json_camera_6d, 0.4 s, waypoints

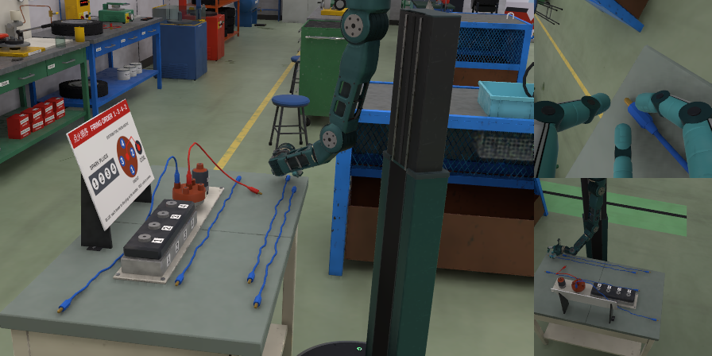R 81 -31 2348, 12 35 93, -13 93 -33, 31, tips 0 -24 152, 20 12 152, -21 12 153. Base. Camera 1659, 3 -94 -34
{"arm": {"position": [0.081, -0.031, 2.348], "rotation": [0.985, 0.077, -0.156, -0.126, 0.935, -0.332], "gripper": 0.031, "thumb": [0.000, -0.024, 0.152], "index": [0.020, 0.012, 0.152], "middle": [-0.021, 0.012, 0.153]}, "base": [0.000, 0.000, 0.000]}

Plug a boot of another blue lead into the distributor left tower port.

{"arm": {"position": [0.078, -0.016, 2.354], "rotation": [0.999, 0.033, -0.032, -0.042, 0.939, -0.342], "gripper": 0.031, "thumb": [0.000, -0.024, 0.152], "index": [0.020, 0.012, 0.152], "middle": [-0.021, 0.013, 0.153]}, "base": [0.000, 0.000, -0.001]}
